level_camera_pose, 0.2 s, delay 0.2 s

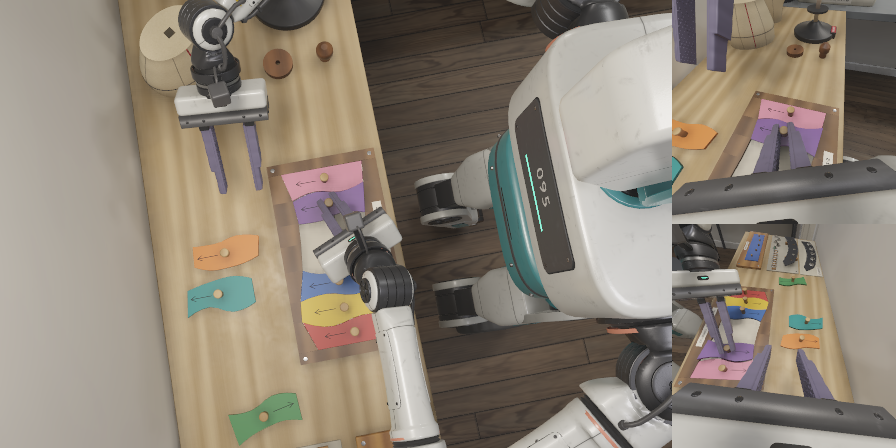R -163 915 209, 7 73 -67, -99 0 -10, 46. L -19 1001 189, -33 73 61, 84 -7 54, 14. Base. Camera 1039, -1 99 15, 100 1 0
R459729302507573433401500490046 L495750297467573561584493554014 B500500500

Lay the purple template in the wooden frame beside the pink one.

L495751297465572560584496554000
